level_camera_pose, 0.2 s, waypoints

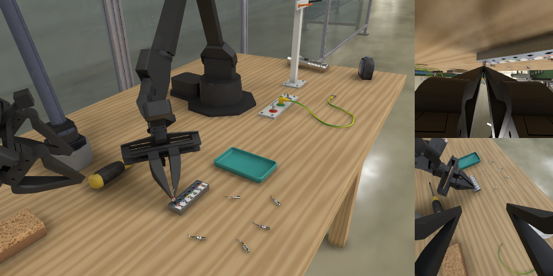R -189 225 351, 57 73 38, 50 6 -86, 66. L -83 374 477, 24 53 -81, 96 -1 28, 4. Camera 408, -2 49 87, 100 5 0
R453556338557573538550506414066 L479593369524553419596499528004

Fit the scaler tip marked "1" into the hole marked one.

L480594369524553419596499528001
